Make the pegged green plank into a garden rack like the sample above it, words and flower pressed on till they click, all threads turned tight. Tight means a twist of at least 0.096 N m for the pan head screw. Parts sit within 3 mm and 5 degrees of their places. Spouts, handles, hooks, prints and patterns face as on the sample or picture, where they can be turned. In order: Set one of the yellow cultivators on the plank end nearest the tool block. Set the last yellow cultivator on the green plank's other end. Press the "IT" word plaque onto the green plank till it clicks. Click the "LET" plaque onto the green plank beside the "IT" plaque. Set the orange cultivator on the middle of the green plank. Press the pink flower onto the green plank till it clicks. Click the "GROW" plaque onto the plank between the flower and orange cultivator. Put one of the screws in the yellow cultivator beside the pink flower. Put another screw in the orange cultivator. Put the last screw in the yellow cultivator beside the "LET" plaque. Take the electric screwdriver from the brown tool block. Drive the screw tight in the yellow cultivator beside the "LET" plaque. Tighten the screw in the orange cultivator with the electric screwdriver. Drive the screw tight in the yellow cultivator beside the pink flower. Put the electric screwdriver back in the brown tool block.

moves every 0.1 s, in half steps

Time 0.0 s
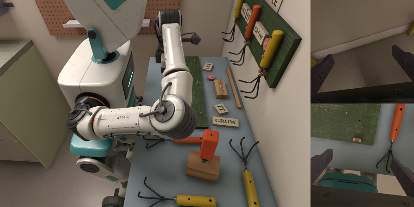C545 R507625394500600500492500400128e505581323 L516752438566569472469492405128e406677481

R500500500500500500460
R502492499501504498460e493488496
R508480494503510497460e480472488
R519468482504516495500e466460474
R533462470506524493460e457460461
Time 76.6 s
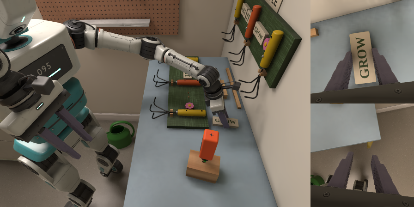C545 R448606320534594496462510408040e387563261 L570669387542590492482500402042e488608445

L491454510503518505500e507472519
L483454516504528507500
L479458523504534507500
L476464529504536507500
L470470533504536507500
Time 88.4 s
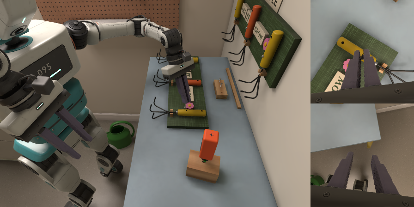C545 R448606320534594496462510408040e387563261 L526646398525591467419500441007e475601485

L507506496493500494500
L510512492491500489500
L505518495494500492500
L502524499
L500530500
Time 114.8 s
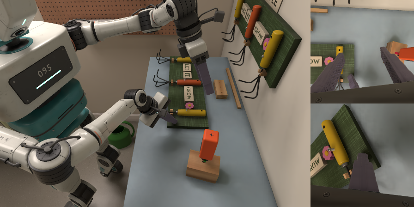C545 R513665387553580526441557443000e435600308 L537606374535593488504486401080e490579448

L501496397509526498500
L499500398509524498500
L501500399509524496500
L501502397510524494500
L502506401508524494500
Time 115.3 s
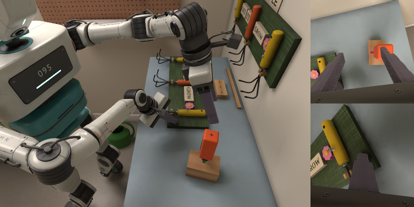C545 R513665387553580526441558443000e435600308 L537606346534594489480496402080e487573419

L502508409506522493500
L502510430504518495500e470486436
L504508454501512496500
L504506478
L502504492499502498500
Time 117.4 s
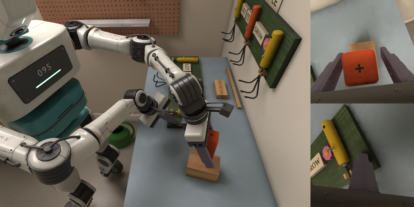C545 R513665387553580526441558443000e435600308 L538640332536593489471499404080e484588408

hold
L500502500499500502460
L500502500499500502460
L500502500500500500490
L500502500500500500490
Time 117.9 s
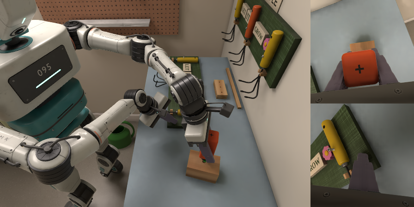C545 R513665387553580526441558443000e435600308 L538640332535593489471499404042e484588408

L502502501500500500490
hold
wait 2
L500482500
L500460500
L500430500
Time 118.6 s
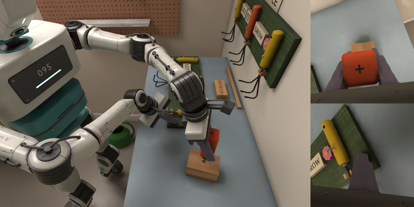C545 R513665387553580526441558443000e435600308 L538636332535593489471499404042e484586408

L502408501
L502398501
L500398506499496502500
L500414537499488504500
L499434570498478506500e516466546
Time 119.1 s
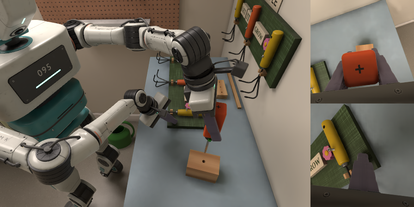C545 R513665387553580527441558443000e435600308 L537610336534593490475499403042e482573406

L501454594498472508500e527480568
L501470602500470508500e525492575
L500480606500470508500
L500484608500470508500e518494579
L501488610500470508500e512482586
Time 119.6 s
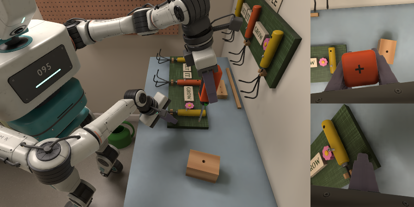C545 R513665387553580526441558443000e435600308 L537601363530595497502496400042e488570427

L501490610502468507500e501468587
L500492608502468507500e493462587
L500494608500470506500e489466586
L500494608500470506500e487476579
L500496608503470505500e482480572
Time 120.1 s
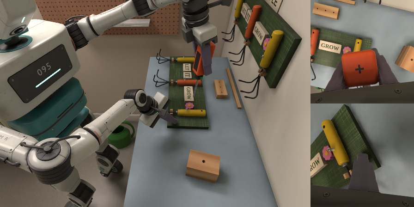C545 R513665387553580526441558443000e435600308 L537599393525597505532497405042e486562451

L500498608503470505500e479484571
L500498608503468503500e475484568
L500500606503468503500e477492562
L500500606503470503500e475496560
L500502606503470503500e472498559
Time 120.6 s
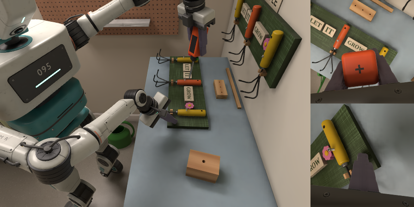C545 R513665387553580526441558443000e435600308 L536599424519597514558500419042e480559470

L500504606504470501500e475506553
L500506606504470499500e478514552
L500506606504470499500e476518549
L500508606504470499500e478518544
L500510606506470500500e479518538
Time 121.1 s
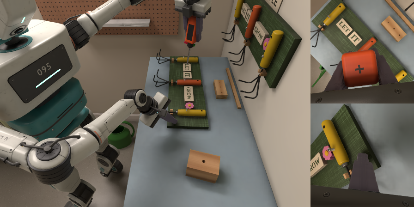C545 R513665387553580526441558443000e435600308 L536602454514597522579502439042e473562484

L501512604506470500500e480518534
L501514604505470497500e478520535
L501516604505470495500
L499518603507470496500
L499524601507470498500
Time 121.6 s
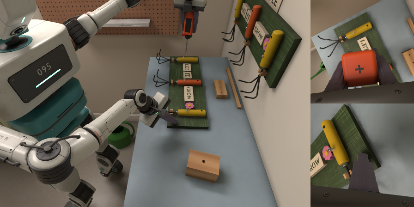C545 R513665387553580526441557443000e435600308 L535606483509595530594502465042e467569494

L502530600507472496500
L501536594507472496500
L501540581507474496500
L501538558505482495500
L501530535505488497500
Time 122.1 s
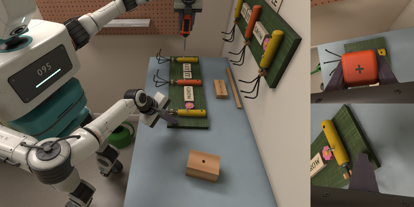C545 R513665387553580526441557443000e435600308 L535617507504593537599500489042e463575499

L500516515502494499500
hold
hold
L501498498500500500500
L501500498
L503510497
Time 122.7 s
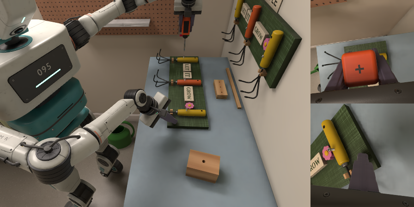C545 R513665387553580526441557443000e435600308 L535619509503592538600500492042e462576500

L503520497
L501520498
L501518498
L501516498
L500514500
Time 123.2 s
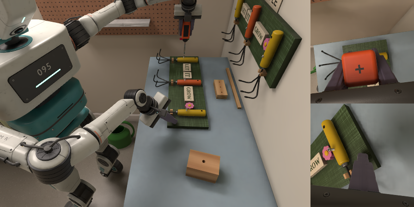C545 R513665387553580526441557443000e435600308 L535624508503592538600500492042e462578500

L500508500
hold
hold
hold
L502504499
L502510499
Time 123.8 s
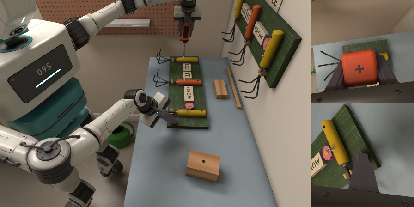C545 R513665387553580526441558443000e435600308 L535626508503592539600500492042e462578500

L501516498
hold
L502518501
L502516501
hold
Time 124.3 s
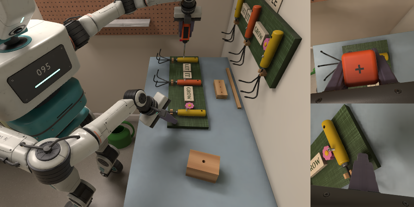C545 R513665387554580526442558443000e435600308 L535626508503592540600500492042e462578500

L502514501
hold
hold
L502514501
hold
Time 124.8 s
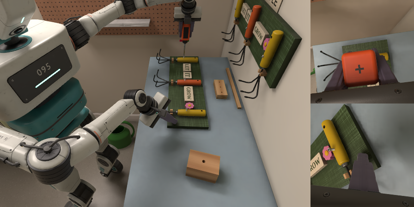C545 R513665387554580526442558443000e435600308 L535626508503592539600500492042e462578500

hold
hold
L502514501
hold
hold
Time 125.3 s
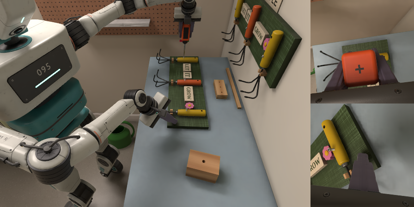C545 R513665387554580526442558443000e435600308 L535627508503592539600500492042e462578500

L502514501
hold
hold
hold
L502514501
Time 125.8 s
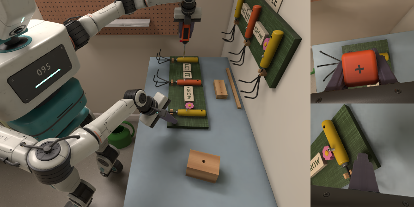C545 R513665387554580526442558443000e435600308 L535627508503592539600500492042e462578500

hold
hold
L502514501
hold
hold
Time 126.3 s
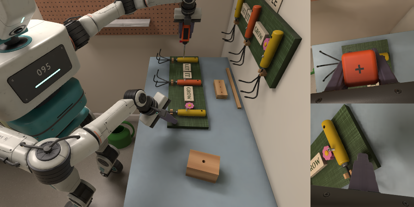C545 R513665387554580526442558443000e435600308 L535628508503592539600500492042e462579501

L502514501
hold
hold
L502514501
hold
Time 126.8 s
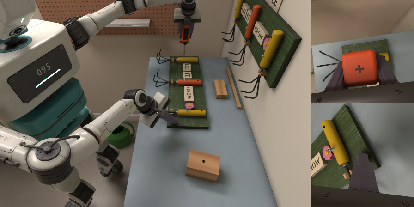C545 R513665387554580526442558443000e435600308 L535628508503592539600500492042e462579501

L502514501
hold
hold
L502514501
hold
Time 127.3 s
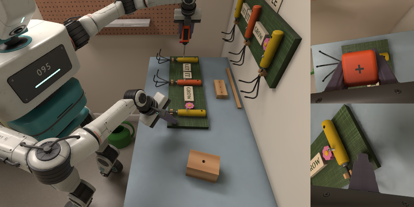C545 R513665387554580526442558443000e435600308 L535628508503592539600500492042e461579501

hold
hold
L502514501
hold
L502514499498502499500
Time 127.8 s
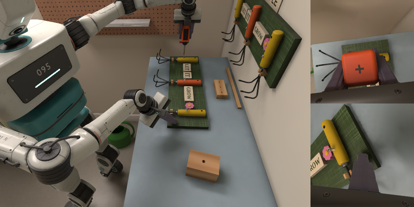C545 R513665387554580526442558443000e435600308 L535629508503592539600500494042e462579501

hold
hold
hold
hold
hold
hold
